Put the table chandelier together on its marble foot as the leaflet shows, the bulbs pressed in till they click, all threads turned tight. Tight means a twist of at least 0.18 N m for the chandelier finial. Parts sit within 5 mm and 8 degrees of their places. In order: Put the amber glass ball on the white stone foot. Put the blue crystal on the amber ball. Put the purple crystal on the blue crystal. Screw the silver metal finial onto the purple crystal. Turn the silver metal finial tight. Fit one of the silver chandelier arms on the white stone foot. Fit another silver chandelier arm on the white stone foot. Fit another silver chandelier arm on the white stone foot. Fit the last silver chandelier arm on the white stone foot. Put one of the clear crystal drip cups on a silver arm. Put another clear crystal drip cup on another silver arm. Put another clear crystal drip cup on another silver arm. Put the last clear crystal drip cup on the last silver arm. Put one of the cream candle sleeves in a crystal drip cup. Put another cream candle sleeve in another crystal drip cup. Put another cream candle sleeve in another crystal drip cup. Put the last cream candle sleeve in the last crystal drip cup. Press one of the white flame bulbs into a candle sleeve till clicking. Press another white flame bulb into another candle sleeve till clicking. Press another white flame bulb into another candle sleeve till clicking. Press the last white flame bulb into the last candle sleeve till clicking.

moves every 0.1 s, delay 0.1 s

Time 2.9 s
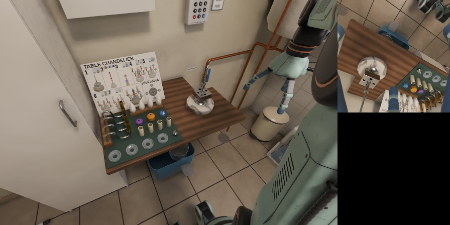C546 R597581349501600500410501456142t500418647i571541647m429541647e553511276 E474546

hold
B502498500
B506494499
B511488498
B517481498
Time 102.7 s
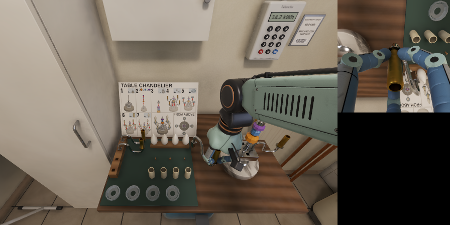C541 R550606311499600500417499555013t500487645i513508645m487508646e558510232 E500541

R548497484500519499500
R550498483499519498500
R551500483499518498500
R550502483500517499500
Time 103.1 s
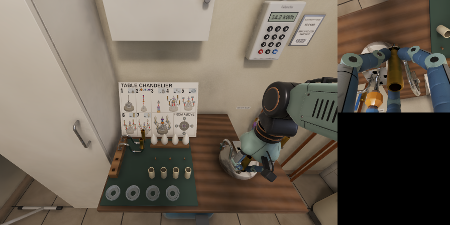C541 R571605304500600500435500576013t500487645i513508645m487508646e554510226 E500541

R543504485500513499500
R533505489499509498500
R523507493499506498500
R515508496500504499500
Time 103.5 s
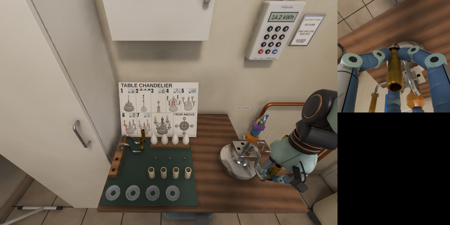C541 R586608298500600500448500585013t500487645i513508645m487508646e551510227 E500541

R508507498
R504505499500501499500t500518490i476487484m525485481
R501503500
hold
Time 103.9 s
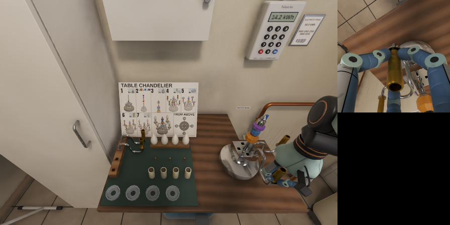C541 R588610297501600500450500587013t500487646i513508645m487508646e551510229 E500541

R500500500
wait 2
R500502506
R500505512500499500500
R501506515
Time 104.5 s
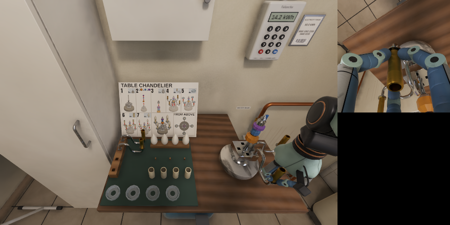C541 R588611299501600500450501586013t500487646i513508645m487508646e553510231 E500541

R501505513500499499500
R500504508
R499504503
R500505500
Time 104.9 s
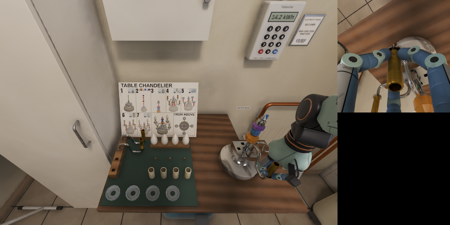C541 R588613304502600500449501586013t500487646i513508645m487508646e555510235 E500541

R500506499
R500506500
R500507500
hold
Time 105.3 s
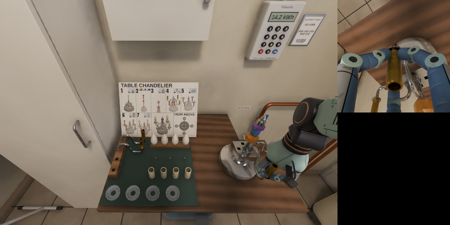C541 R588616304502600500449501586013t500487646i513508645m487508646e555510236 E500541

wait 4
R500500499
hold
hold
hold
R500504499
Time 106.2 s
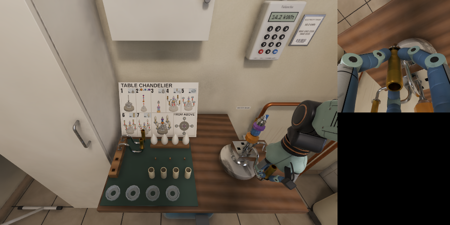C541 R588617304502600500449501586013t500487646i513508645m487508646e555510236 E500541

R499508499
R499510500
R500510500t500514493i481490489m520488487
Rt500505498i493496497m507496496
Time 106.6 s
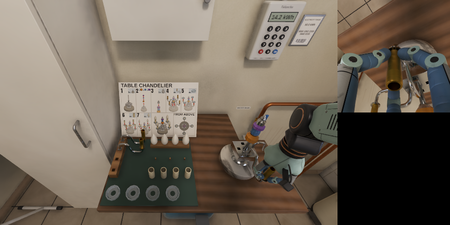C541 R588620303502600500449501586013t500487646i513508645m487508646e556510238 E500541

Rt500499500i501500500m499500500
Rt500497500i503502500m497502500
Rt500495500i504503500m496502500
Rt500494500i505503500m496502500
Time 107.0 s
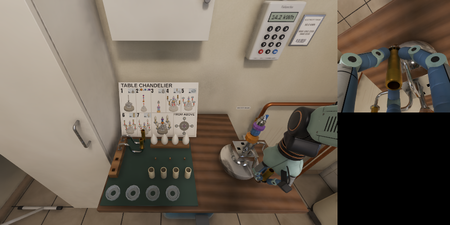C541 R588621303502600500449501586018t500484646i515509646m485509646e556510239 E500541

Rt500495500i503502500
hold
R500499500
R500489500i501500501
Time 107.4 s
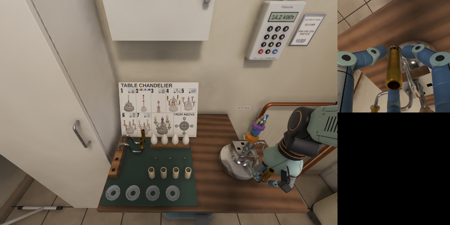C541 R588621303502600500449501586027t500479646i518511646m482511646e556510238 E500541

R500476500
R499464500
R497458501500499500500t500499500m499501500
R488463505500496500500
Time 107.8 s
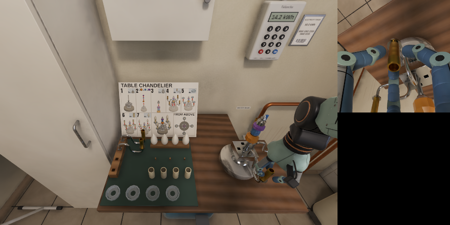C541 R588609303502600500449501586028t500478646i520511647m481511646e553510231 E500541

R476473510499492501500
R464483516499488501500
R456491519500486501500
R452497520500484501500
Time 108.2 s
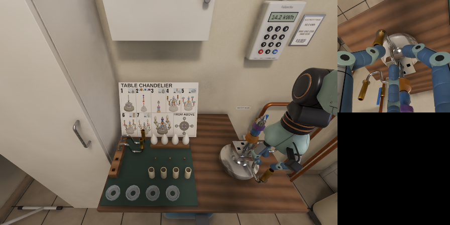C541 R576598309502600500437501578029t500477646i519511647m481512646e555510229 E500541

R452501520500482502500
R454503520500482502500
R455504519500482502500
R456505518500482502500
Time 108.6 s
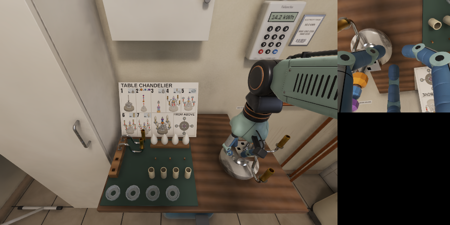C541 R556598317501600500419501559029t500477646i519511647m481512646e558510236 E500541

R458506517501482502500
R460507517501482502500
R461508517500482502500
R461508516500482502500
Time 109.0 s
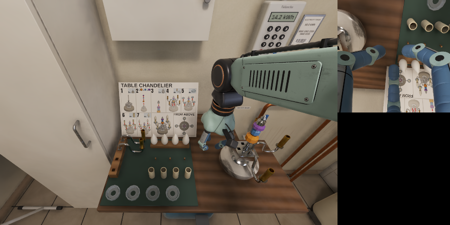C541 R538601325500600500406500535029t500477646i519511647m481512646e556512247 E500541

R460509516501482502500
R461509516501482502500
R461509517501482502500
R460509517501482502500
